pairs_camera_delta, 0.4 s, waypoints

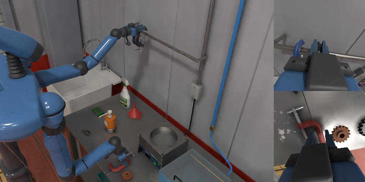R -84 468 1738, 22 71 67, 50 51 -70, 38. L 39 -447 1853, 79 -33 52, 61 46 -64, 16. Camera 1437, 1 -81 -58

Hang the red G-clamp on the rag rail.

R: position x=+0 y=+22 z=+14 rotation rx=-0.1 ry=-0.1 rz=+0.1 | L: position x=+17 y=+3 z=+18 rotation rx=-0.1 ry=-0.1 rz=+0.1 grip=-16
